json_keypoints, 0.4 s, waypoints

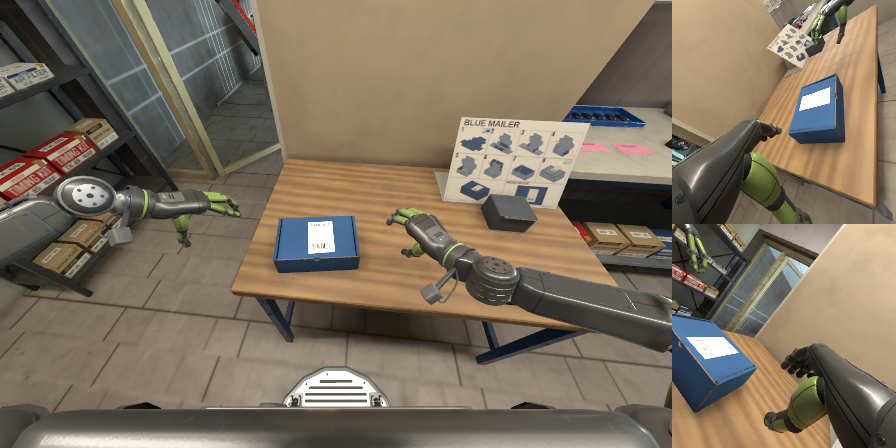R 438 -158 170, 51 26 -82, 72 39 57, 68, tips 15 5 125, 21 88 126, 4 88 125, -12 88 121, -28 90 109. L 449 306 190, 12 -13 -98, -60 78 -17, 96, tips 15 21 118, 21 -113 121, 4 -116 120, -12 -116 116, -27 -111 98. Base. Head 0 50. Camera 98 1 624, 64 0 -77, 0 -100 0
{"right": {"points": [377.1, -189.9, 267.9, 406.5, -175.5, 144.4, 470.0, -141.4, 194.7], "thumb": [14.9, 5.2, 124.6], "index": [21.2, 88.0, 125.6], "middle": [4.1, 88.2, 125.3], "ring": [-12.3, 88.5, 121.5], "little": [-27.5, 90.5, 108.7]}, "left": {"points": [434.5, 320.6, 308.0, 414.3, 350.9, 179.8, 483.8, 260.2, 199.9], "thumb": [15.1, 20.6, 118.0], "index": [20.8, -113.2, 121.0], "middle": [4.0, -115.7, 119.9], "ring": [-12.3, -115.5, 116.2], "little": [-27.5, -110.5, 97.9]}, "base": [0.0, 0.0, 0.000], "head": [0.000, 0.872]}

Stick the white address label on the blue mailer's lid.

{"right": {"points": [377.9, -190.3, 267.4, 407.3, -175.8, 143.9, 470.7, -141.8, 194.1], "thumb": [15.0, 6.0, 124.6], "index": [21.2, 88.2, 125.5], "middle": [4.1, 88.6, 125.4], "ring": [-12.3, 89.2, 121.3]}, "left": {"points": [434.8, 329.9, 308.7, 413.9, 359.6, 180.5, 485.0, 270.2, 200.6], "thumb": [14.9, 21.7, 118.2], "index": [20.7, -116.4, 118.6], "middle": [4.0, -115.7, 119.8], "ring": [-12.2, -115.6, 116.1], "little": [-27.9, -112.1, 96.6]}, "base": [0.1, -0.1, 0.000]}
